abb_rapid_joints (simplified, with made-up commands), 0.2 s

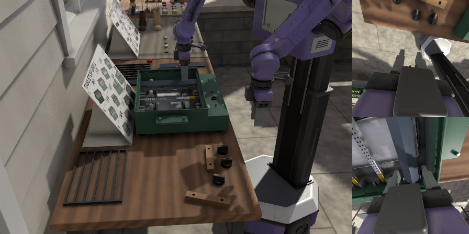R joints 138 -9 2 110 21 -32 28, 464 -199 125, 0 0 -100, -39 -92 0, 60. L joints 149 28 1 107 -21 -52 2, 478 347 196, 0 -1 -100, -39 -92 1, 32. Torso joints 808. Base. Camera 1127 1092 814, -36 -76 -53, -90 44 -2
T_ROB_R: MoveAbsJ [138.0,-9.5,2.1,110.3,20.6,-32.2,28.3], v10, fine, tool0;
T_ROB_R: g_MoveTo 59.6;
T_ROB_L: MoveAbsJ [148.7,28.0,0.6,106.9,-21.3,-51.9,2.2], v10, fine, tool0;
T_ROB_L: g_MoveTo 31.6;
Set_torso [808.1];
Set_base [0.0,0.0,0.0];

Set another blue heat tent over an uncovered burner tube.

T_ROB_R: MoveAbsJ [141.0,-3.3,-3.5,107.3,18.9,-40.0,25.8], v300, fine, tool0;
T_ROB_L: MoveAbsJ [148.7,28.1,0.2,106.6,-21.4,-52.2,1.9], v30, fine, tool0;
Set_base [-0.2,0.0,0.0];
